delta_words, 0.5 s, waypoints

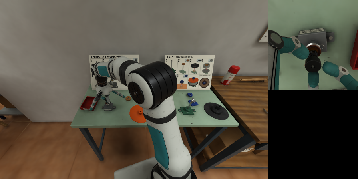R -191 558 517, 0 100 0, -48 0 88, 31, tips 0 -24 132, 112 -36 129, 14 19 133, -13 19 133, -112 -37 129. Base. Head -17 41. Camera 645, 0 66 75, 100 0 0

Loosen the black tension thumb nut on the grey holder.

R right 0 cw 60 close 1t500500500i500500500m500500500r500500500l500500500
